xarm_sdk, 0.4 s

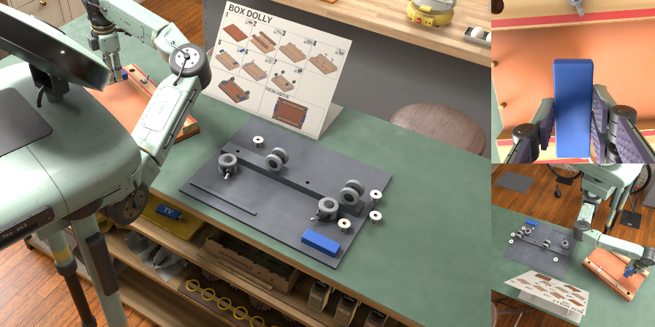R 493 473 995, -1 -1 -100, -14 -99 2, 31. Base. Camera -90 -764 1894, 49 53 -69, 75 -66 2
arm.set_servo_cartesian([492.5, 473.2, 994.8, 179.1, 0.6, -8.2])
arm.set_gripper_position(220)
base.move(0.0, 0.0, 0.0)

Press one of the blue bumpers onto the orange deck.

arm.set_servo_cartesian([490.4, 516.2, 964.0, 179.9, 0.1, -4.3])
arm.set_gripper_position(115)
base.move(-0.2, 0.0, 0.0)
